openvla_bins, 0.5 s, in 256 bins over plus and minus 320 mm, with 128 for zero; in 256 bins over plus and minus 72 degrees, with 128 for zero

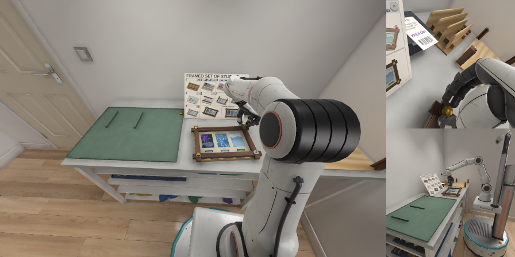R 316 -30 786, 0 72 70, 99 -9 10, 26, tips 22 43 176, 34 90 178, 9 90 178, -14 57 93, -30 56 85. Base. Camera 609, 0 -70 -71

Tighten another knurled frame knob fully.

128 128 128 128 78 78 50 128 128 128 128 128 128 128 128 128 128 128 128 128 128 128 128 128 128
